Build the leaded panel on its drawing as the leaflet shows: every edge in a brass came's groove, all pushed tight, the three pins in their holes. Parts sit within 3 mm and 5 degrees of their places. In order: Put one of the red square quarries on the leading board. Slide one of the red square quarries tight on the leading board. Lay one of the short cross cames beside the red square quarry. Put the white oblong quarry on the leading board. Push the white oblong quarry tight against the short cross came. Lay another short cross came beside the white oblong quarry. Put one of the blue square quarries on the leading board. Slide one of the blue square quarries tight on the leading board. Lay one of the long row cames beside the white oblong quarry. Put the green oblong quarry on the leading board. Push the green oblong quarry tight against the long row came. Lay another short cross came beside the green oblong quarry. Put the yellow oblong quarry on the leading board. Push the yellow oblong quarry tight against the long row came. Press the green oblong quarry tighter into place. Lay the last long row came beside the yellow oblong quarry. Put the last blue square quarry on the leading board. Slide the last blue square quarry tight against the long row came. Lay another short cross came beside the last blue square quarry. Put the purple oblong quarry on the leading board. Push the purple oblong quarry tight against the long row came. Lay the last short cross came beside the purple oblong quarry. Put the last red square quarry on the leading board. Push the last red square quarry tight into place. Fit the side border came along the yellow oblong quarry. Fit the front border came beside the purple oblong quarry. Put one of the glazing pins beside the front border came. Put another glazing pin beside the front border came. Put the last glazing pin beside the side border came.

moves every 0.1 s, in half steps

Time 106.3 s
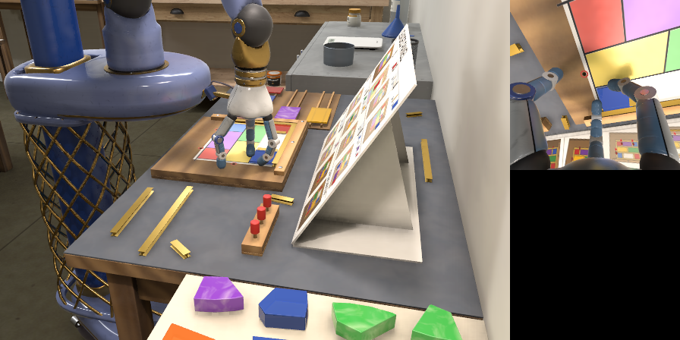C526 R494597469496600498587504550060t500440647i524516647m479515647e462471506

Ri492493498m497494500
Ri492491498m497492500
Ri492491498m497492500
R490502498i495495498
R480498498i500501500m499499501
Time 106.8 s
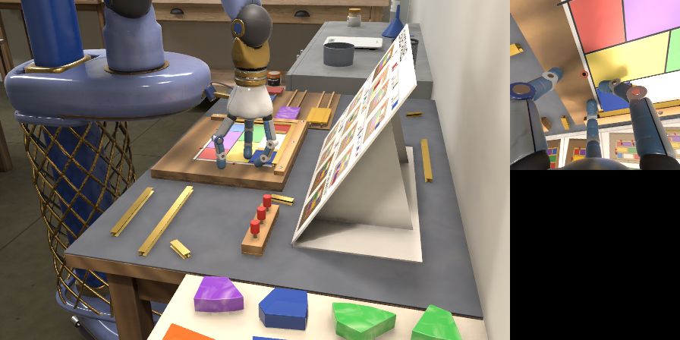C526 R494597469496600498587504550051t500440647i515506645m476507646e462470506

R482480494i505505501m501505501
R492460491i506506502m503508501
R511464485m502505500
R523480481
R518492487m500499499
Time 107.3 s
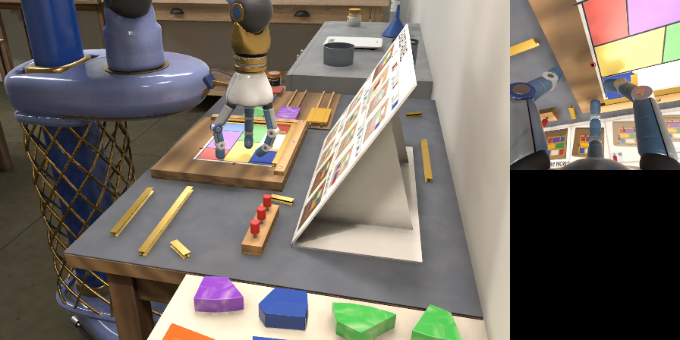C526 R495590465496600498587504550056t500440647i521512646m479513647e459468507

hold
R500498500
hold
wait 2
Rt500504500i523513501m478513501
Rt500498500i531518501m469518501
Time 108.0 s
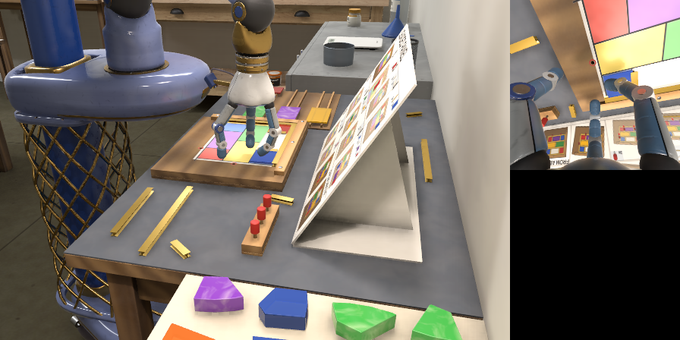C526 R495590465496600498587504550061t500441647i525514647m475514647e459468507

Rt500492500i529517501m471517501
Rt500486500i525515498m475515498
Rt500483500i518510499m483510499
Rt500487501i518510499m482510499
Ri511506499
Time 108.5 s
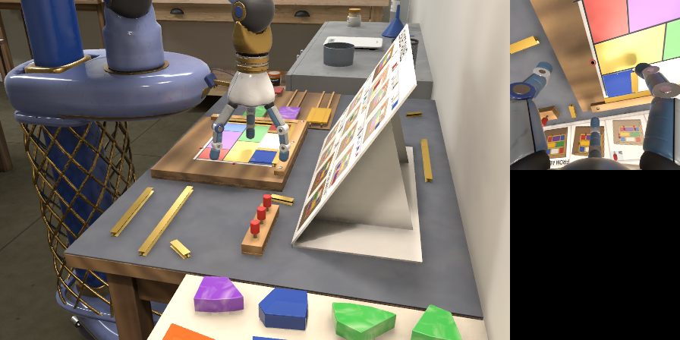C526 R495590465496600498587504550136t500422647i566538648m435538647e459468507

Rt500497500
Rt500496499
hold
R506500510500498500500t500508500i495498500m505497500
R516498528t500513500i490495500m510494500
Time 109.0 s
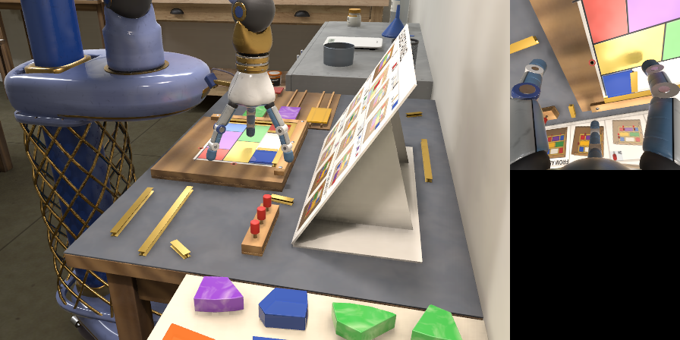C526 R496590466496600498586504550142t500419647i569540647m430540647e459468507

R534496555502496499500i490494500m509495500
R550498581502492499500t500508499i491495499m508495499
R562500597502490499500t500506499i491495499m509495499
R568500602502490499500t500505500i490494500m509495500
R571498599502490499500t500506500i489494500m510494500e538500551
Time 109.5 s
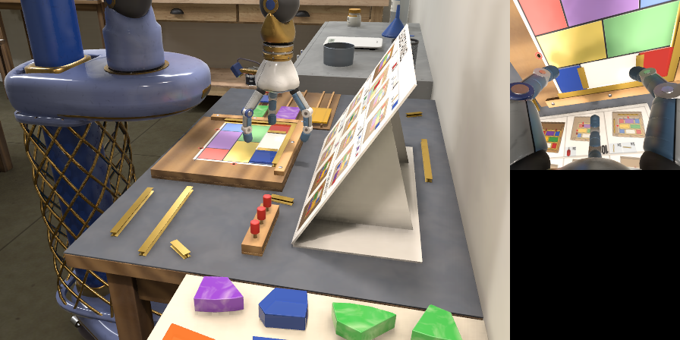C526 R510590488497600498583503556110t500435646i553531646m446531647e466466517

R576498596502490499500t500507500i489493500m510494500e541506549
R580500592502492499500t500508500i490494500m510494500
R585502588502492499500t500508500i490494497m510494500
R591500583500490497500t500508500i490494493m510494496
R593500579500490497500t500508500i490494490m510494492
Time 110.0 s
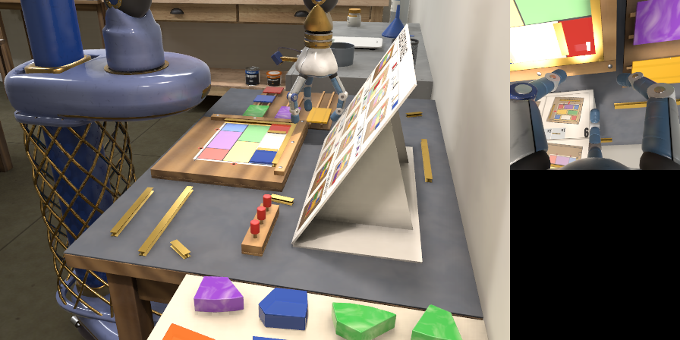C526 R533590513498600499577502563077t500447647i537521643m461522646e478470529

R594500577503490497500t500508500i489494489m511494488
R596500576503490497500t500511496i490494493m510494490
R595504574500490497500t500512491i491495496m510495493
R591510573500492497500t500512489i498499499m508496497
R567522554502494496500t500512490i496498499m503499499
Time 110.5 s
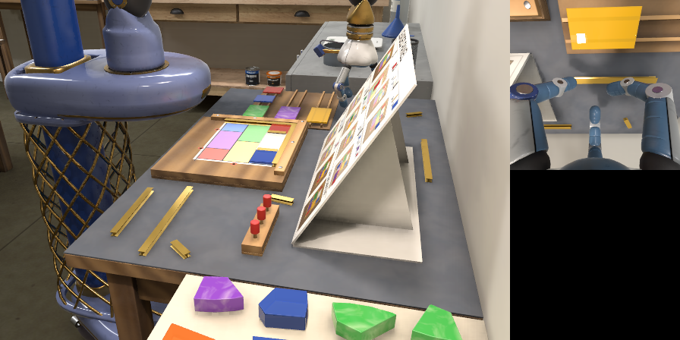C526 R559591534499600500572501570043t500464638i523513633m477514633e492483538

R531536524t500510494m503498500
R507534505t500507498
R502518499t500505499
Rt500494502i498499499m502499499
R499498498500500500500t500496501i497498499m503498499
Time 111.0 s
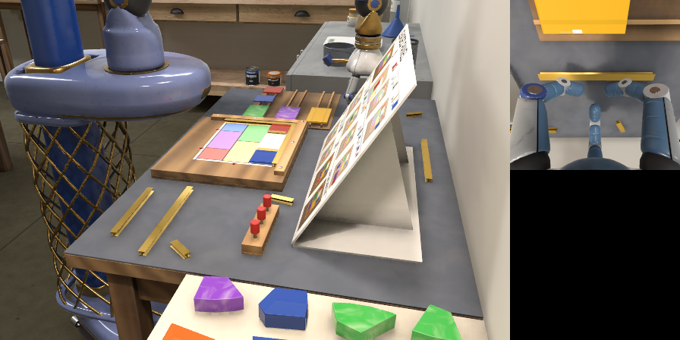C526 R564597537500600500571500571033t500474633i520512632m480512633e496489539

Rt500503499i500500501m500500501
Rm499500501
Rt500505499m499501500
R497502500i501500500
R490512503
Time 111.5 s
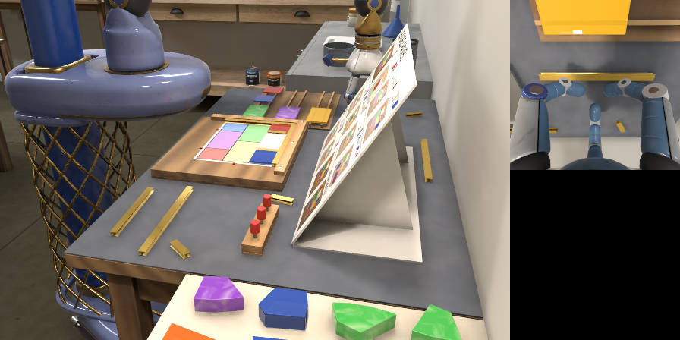C526 R563597537500600500571500571030t500476633i520512633m480512632e496489539

R482520507
R481526508
R482530510
R490526506
R496518501
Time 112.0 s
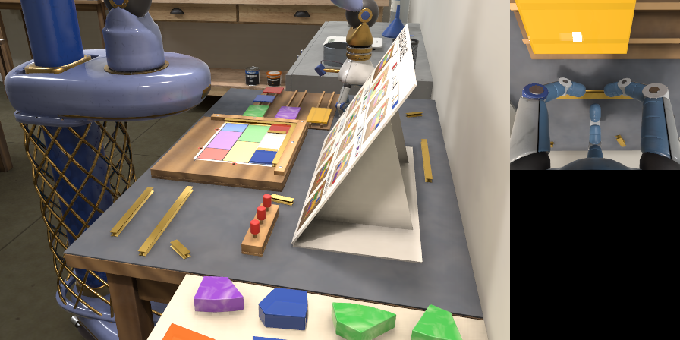C526 R559604539500600500571500571030t500476633i520511633m480512632e496490540

hold
R500502500
hold
hold
Rt500503500i497499500m502499500
Rt500505500i495498500m504497500
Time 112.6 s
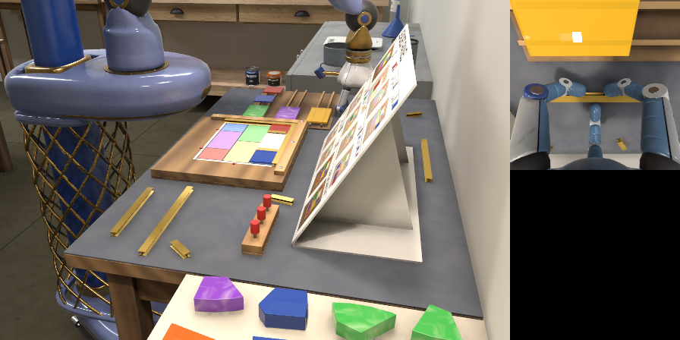C526 R559605539500600500571500571028t500478633i519511633m481511632e497490540

hold
Rt500504500i496497500m504497500
Rt500503500i496497500m504498500
Rt500503500i496497500m504498500
Rt500504500i495497500m504498500
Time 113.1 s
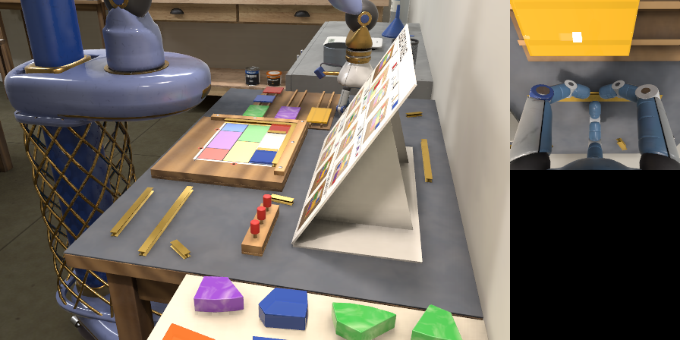C526 R559605539500600500571500571015t500484633i513507633m486508633e497490540

Rt500504500i495498500m500501500
Rt500504500i495498500m499500500
Rt500505499i494498499
Rt500505500i494498499
Rt500505500i494498499
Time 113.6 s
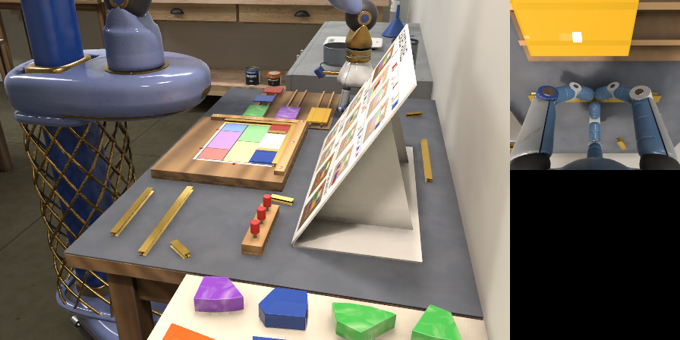C526 R559605539500600500571500571008t500490633i508503633m484509633e497490540

Rt500504500
Rt500505500m502500499
Rt500501499i497499498m504499498
Ri497499497
Rt500500498m504498498
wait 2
R500492500
R500480500
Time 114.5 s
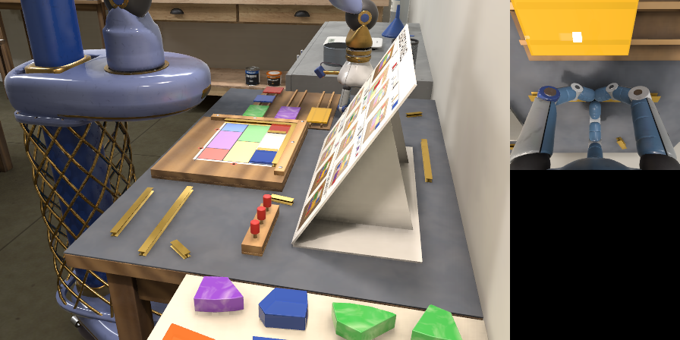C526 R559604539500600500571500571005t500492632i506503632m486508632e496490540

R497458500
R492442496
R467440483
R437452467
R413470453
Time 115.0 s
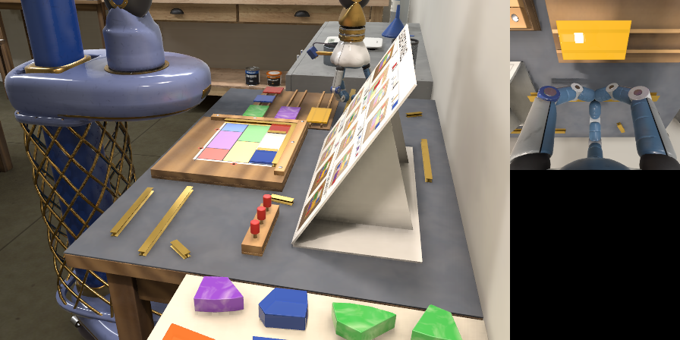C526 R552591536501600500571499571005t500492632i506503632m486508632e488478538

R398490445
R394498440
R394500437
R399500434
R402500428
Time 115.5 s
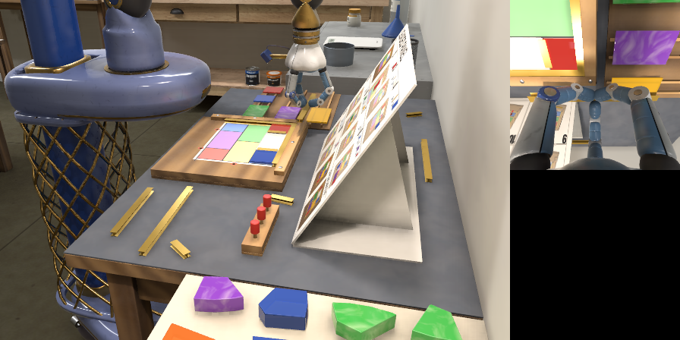C526 R524590519501600500571499571005t500492632i506503632m486508632e472465530

R404500424
R410498422
R414498421
R422502427
R447514450
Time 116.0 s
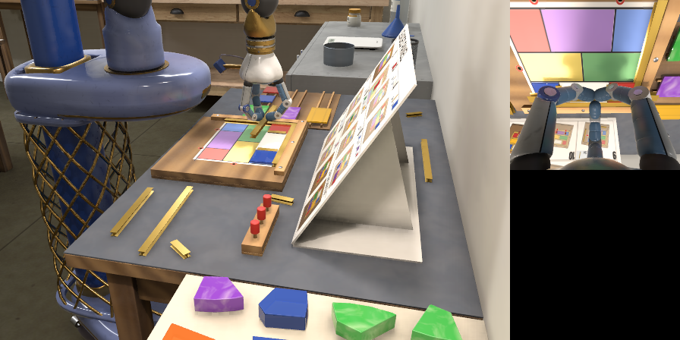C526 R499590498501600500571499571005t500492632i506503632m486508632e458460520

R474524475
R491518489
R497504497500498500500
hold
hold
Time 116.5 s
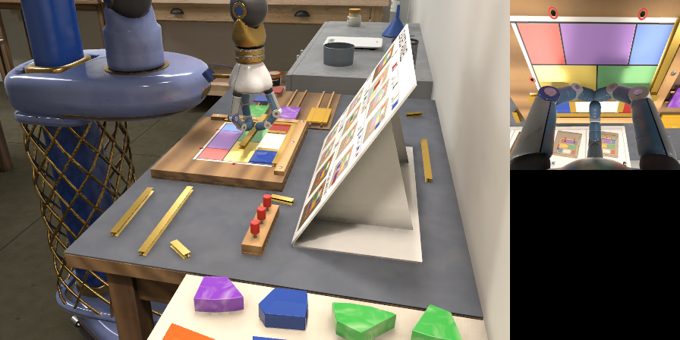C526 R495593495500600500570499572005t500492632i506503632m486508632e458462517

R503516500
R503532500500502500500
R500532500
R500522500
R498510501
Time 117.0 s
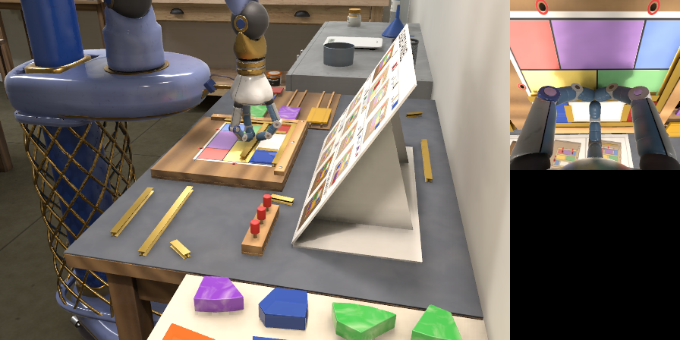C526 R496600495500600501570500571005t500492632i506503632m486508632e462465514

hold
R500502500
hold
Rt500501500i497499499
Rt500494504i504503504m496502504
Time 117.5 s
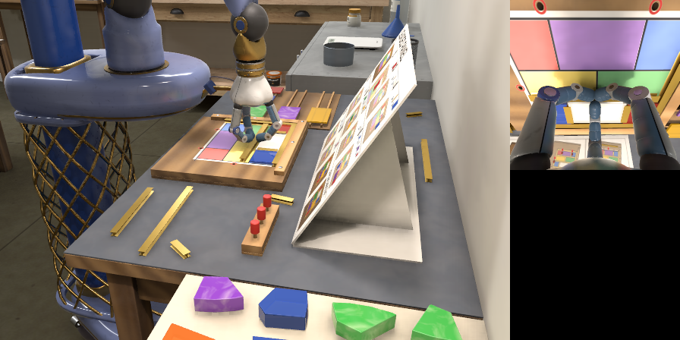C526 R496600495500600500570499571005t500491632i507503632m486508632e463465514

Rt500478512i519512511m485508511
Rt500469514i528517512m478513514
Rt500473509i527516510m478513512
Rt500478505i521512506m474515511
Rt500483502i516510504m472517509
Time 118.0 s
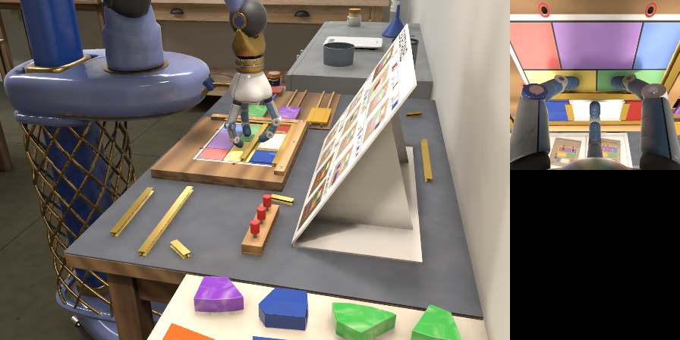C526 R495598495501600500571500571049t500463645i532519645m478512641e462464515

Rt500486500i515509503m469518508
Ri514508502m466520507
Rt500499501i514507502m462522506
Rt500503502m460523505
Rt500504502m458524504
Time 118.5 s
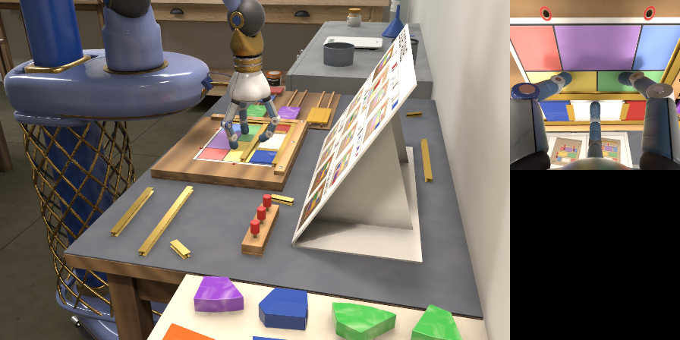C526 R495598495501600500571499571064t500454646i541524647m477514642e461464515

Rm456524503
Ri506503501m455525501
R510518499t500503500i498498500m479511505
R512516498500500500500t500507499i491494499m491505504
R513510497497500497500t500510498i486492498m497502502
R513506497498498494500t500508498i487493498
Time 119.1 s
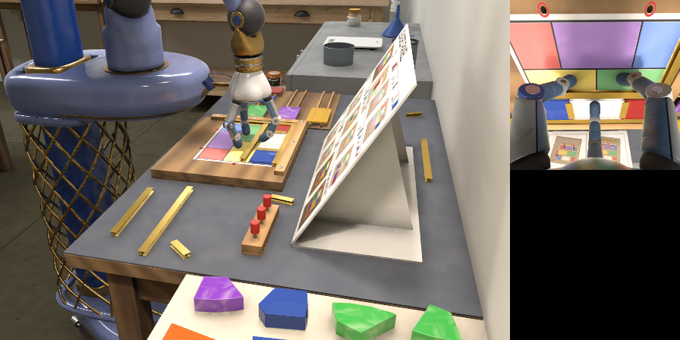C526 R496598495503600499571498571051t500463645i535520646m479512642e461464515

R510500497499498493500t500502499i492497499m492505503
R506494498498500494500t500492501i506504501m480512505
R504492499496500493500t500492502m478513505
R503490500498500491500i506503501
R502490499499500493500m497501500
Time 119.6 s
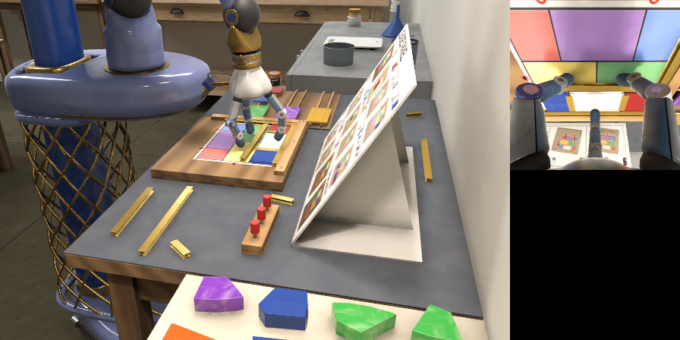C526 R497596495510599498570495571075t500456647i538522646m457525648e458462515

R504490499499500493500m504498499
R504490499498500494500m505497499
hold
hold
R500508500
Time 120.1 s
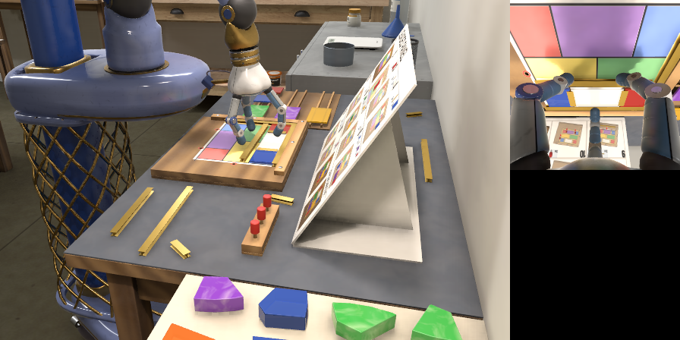C526 R498594494513599496570493571072t500456647i538522646m461522646e456461516

R500514500
R509510498
R519504497
R520500496
R517500496
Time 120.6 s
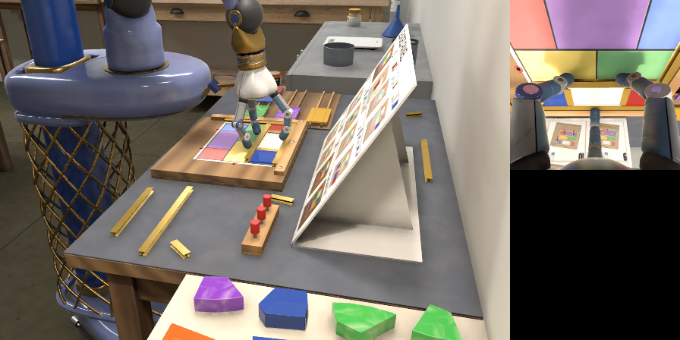C526 R502596494513599496570493571072t500456647i538522646m461522646e458463515

R515500496
R510500497
hold
hold
R496500501i500501500
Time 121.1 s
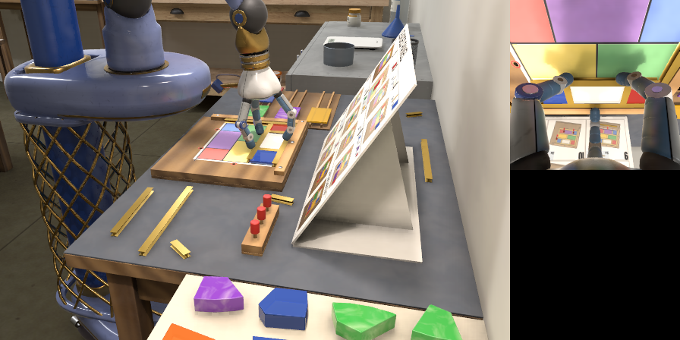C526 R503596493513599496570493571072t500455647i538521646m461522646e459463515

R488500502t500501500
hold
hold
hold
R497480503502500506500t500495500i505503500m496503500
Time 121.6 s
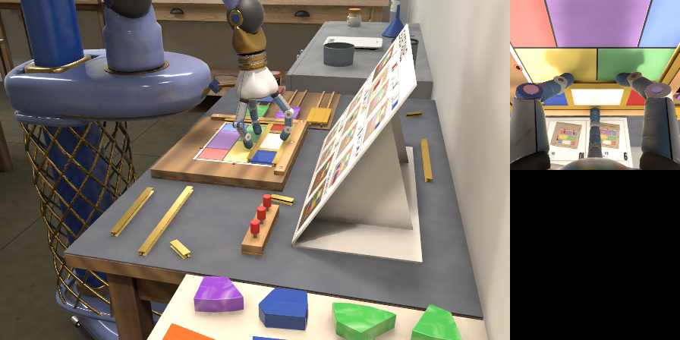C526 R501596494512599497570494571072t500456647i538522646m461522646e459463515

R496462511503506510500t500494500m495503500
R498466547503526510500
R499482585502546509500
R500494608502558506500
R498500615502564506500
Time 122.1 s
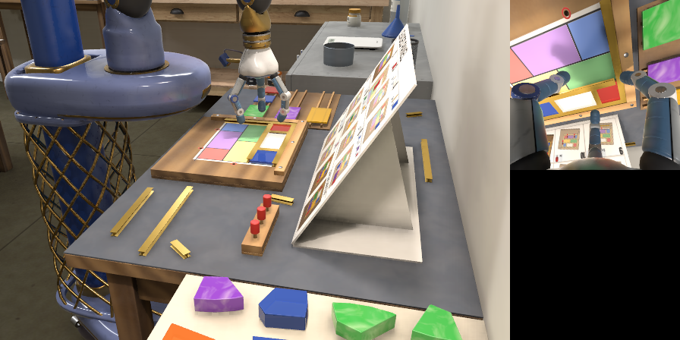C526 R501590513504600497592497540083t500450647i543525646m457525646e460457530

R498500615504566505500
R499500616505566503500
R497500610505562503500
R498502599503556503500
R500508568503540500500
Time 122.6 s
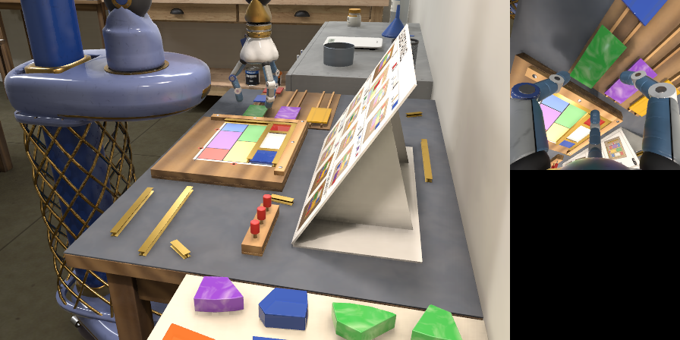C526 R500590543501600498599499484083t500450647i543525646m457525646e463455549

R498514538503522500500
R500510516503510500500
hold
hold
hold
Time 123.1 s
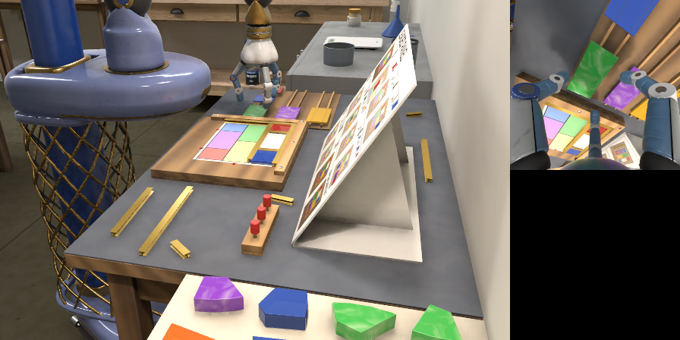C526 R500592546501600500597499477083t500450647i543525646m457525646e464456552

hold
R498518504
R498534507
R501536507
R500530506500502500500
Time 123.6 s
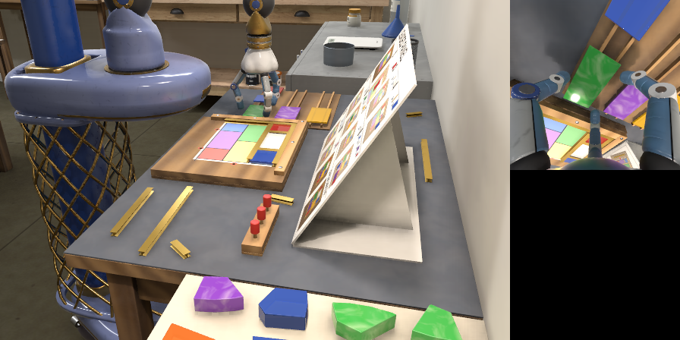C526 R500598547500600500597500477083t500450647i543525646m457525646e470460552

R500524503
R500516500
R499508498
hold
hold
Rt500503500i497499500m502498500
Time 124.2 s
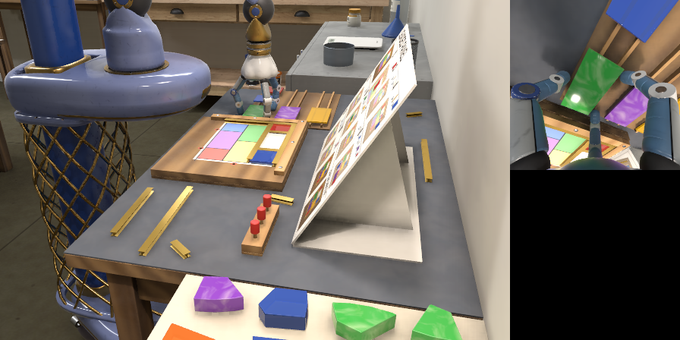C526 R500602547500600500597500476083t500450647i543525646m457525646e473462551

Rt500505500i495498500m504497500
Rt500505500
Rt500505498i496497499m505498499
Rt500502500i498499500m502499500
Rt500505500i494496500m506496500
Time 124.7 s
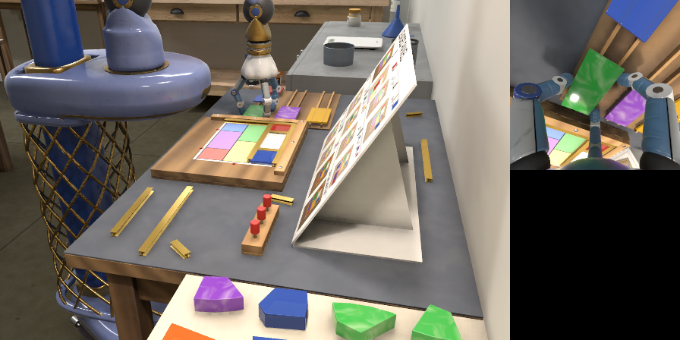C526 R500602547500600500597500476073t500456646i538522646m461523646e473462551

Rt500508499i490494499m510494499
Rt500510498i489493498m511493498
Rt500511498i491493498
hold
Rt500511498i495492498m504494499
Rt500510498
hold
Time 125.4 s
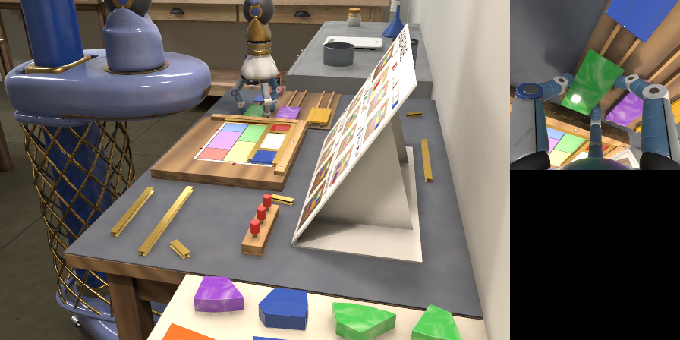C526 R500602547500600500597500476064t500457646i533521646m467521646e473462551

R500498500
R500492500i496491499m503493499
R500480500
R499460498
R498446491
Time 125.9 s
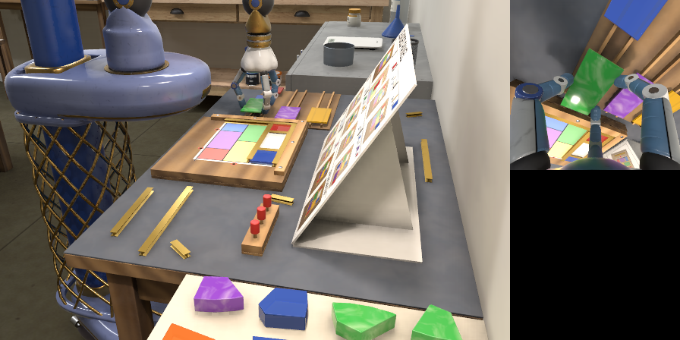C526 R500597547501600500597499476064t500456646i533520646m467520646e469459552

R492454454
R487472414
R483488394501502502500i496491498m502493499
R481496388
R479500389
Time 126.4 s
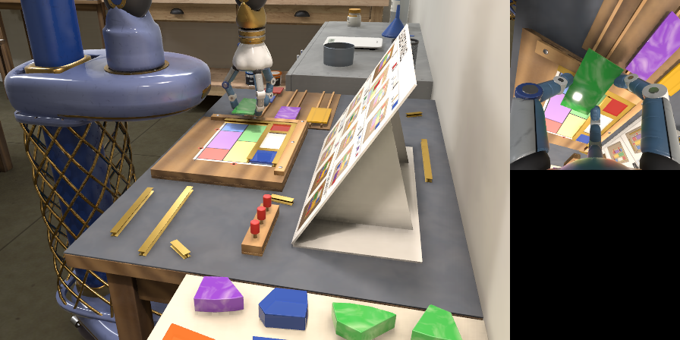C526 R496590522500600501597500476064t500456646i533520646m467520646e461455540

R482500395498502501500
R486504422
R492508454i497491498m501493499
R496504480
R499500493499500498500
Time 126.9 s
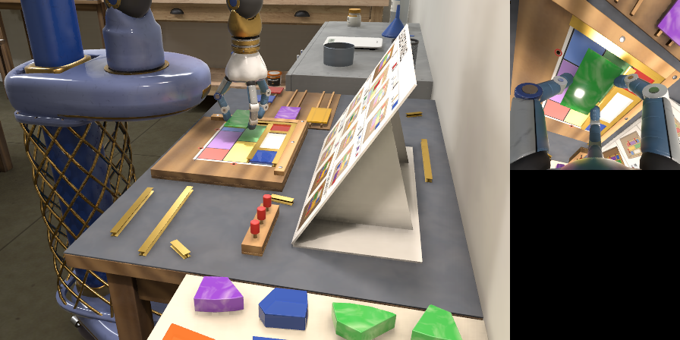C526 R493591507500600500597500475065t500456646i533520646m467519646e461457531

hold
hold
R500518503
R500534503
R501534502
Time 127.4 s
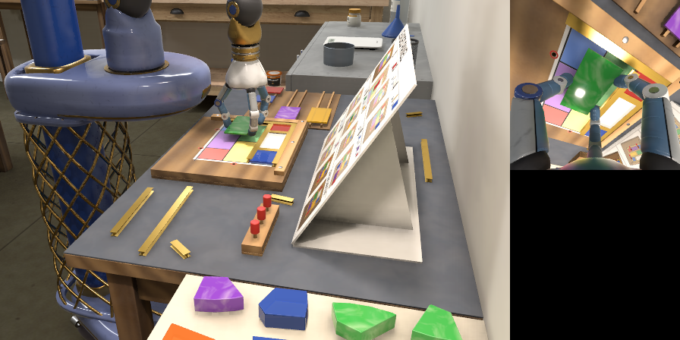C526 R493596507500600500597500475065t500456646i533519646m467519646e464459529

R501524502
R498510501
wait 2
R500502500t500508498i497495499m501496500
Rt500503500i499498500m500498500
Rt500500501i500500501m500500501
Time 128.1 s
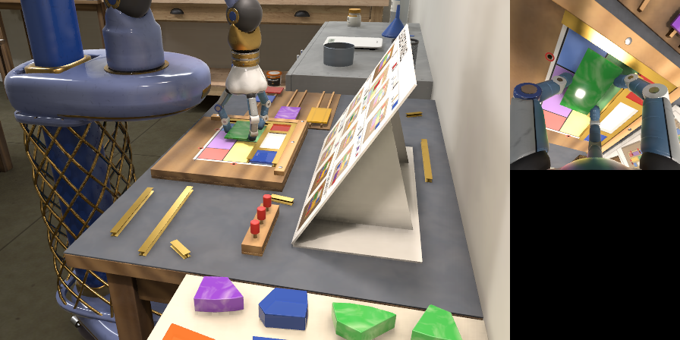C526 R493598507501600500597499475065t500454647i533520646m467519646e466461528

Rt500499500i501501501m499501501
Rt500499500i502501501m498501501
R500502500t500499500i503501501m497502501
hold
Ri504501501m496502501
R500500500i504502501m496502501
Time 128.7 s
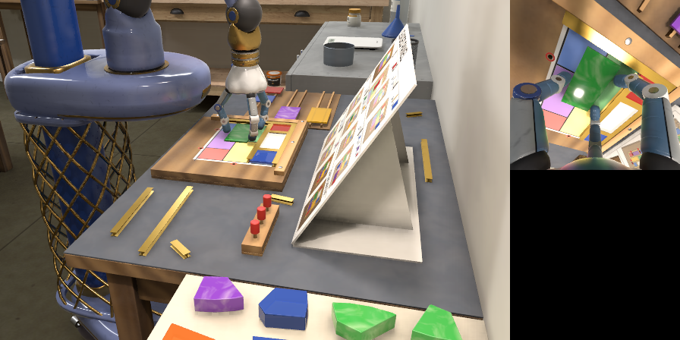C526 R493598507501600500597499475068t500452647i534520646m466520646e465461528

R497488497501498502500m495502501
R489478493501492502500i504502500
R474482485500482503500m498501500
R458494475500470503500m498502500
R450500472501466504500t500501500i502501500
